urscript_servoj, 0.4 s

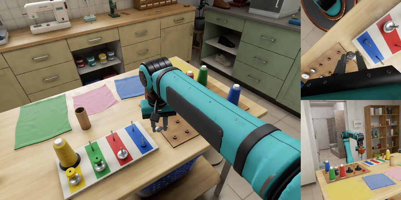R joints 18 -25 120 -1 85 21, 380 -108 91, 0 -1 -100, 63 78 -1, 29. Camera 68 211 579, 58 -53 -63, -71 -71 -6
servoj([0.3190, -0.4435, 2.1000, -0.0113, 1.4849, 0.3647])
rq_move(189)

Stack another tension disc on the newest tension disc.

servoj([0.0079, -0.4099, 2.0593, -0.0049, 1.4888, 0.5349])
rq_move(207)
